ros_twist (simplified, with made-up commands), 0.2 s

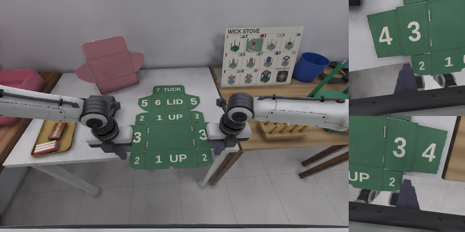R 393 -170 33, -1 0 -100, 5 -100 0, 0. L 376 196 33, 0 0 -100, 4 -100 0, 0. Base. Head 0 52. Camera 146 0 570, 62 0 -78, 0 -100 0

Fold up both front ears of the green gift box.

right_twist: {linear: {x: 0.001, y: 0.001, z: -0.077}, angular: {x: 0.00, y: 0.00, z: 0.00}}
right_gripper: {position: 0.000}
left_twist: {linear: {x: -0.003, y: -0.006, z: -0.083}, angular: {x: 0.00, y: 0.00, z: 0.00}}
left_gripper: {position: 0.000}
cmd_vel: {linear: {x: 0.000, y: 0.000}, angular: {z: 0.00}}
head: {pan: 0.00, tilt: 0.00}
